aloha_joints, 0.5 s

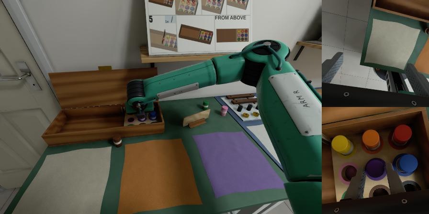R joints 111 19 -112 102 -105 70 -90, 637 -26 60, 50 -4 -86, -5 -100 2, 36. L joints -13 137 36 96 137 -98 30, 481 345 357, 0 0 -100, 0 -100 0, 110. Torso joints 456. Base. Head -12 36. Camera 141 -17 463, 79 -17 -59, -21 -98 0
[-0.232, 2.384, 0.633, 1.675, 2.392, -1.705, 0.528, 1.00, 1.946, 0.324, -1.954, 1.787, -1.826, 1.226, -1.565, 0.32, 0.456, 0.000, 0.000, 0.000, -0.208, 0.627]

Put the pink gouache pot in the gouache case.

[-0.233, 2.386, 0.634, 1.672, 2.392, -1.705, 0.528, 1.00, 2.061, 0.505, -1.930, 1.949, -1.757, 1.263, -1.618, 0.42, 0.456, 0.000, 0.000, 0.000, -0.206, 0.628]
